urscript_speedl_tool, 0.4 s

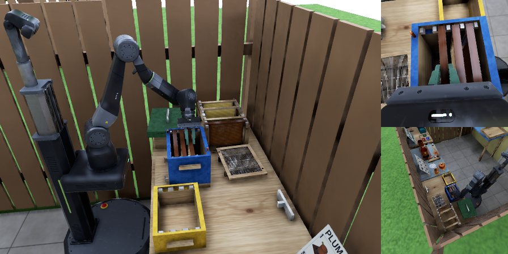R -20 760 1109, 6 82 -56, -99 0 -10, 19. Base. Camera 948, -1 52 85, 100 3 0

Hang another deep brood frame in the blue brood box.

speedl(in_tool([0.000, 0.000, 0.000, 0.00, 0.00, 0.00]), a=5)
rq_move(175)
set_base([0.000, 0.000, 0.000])
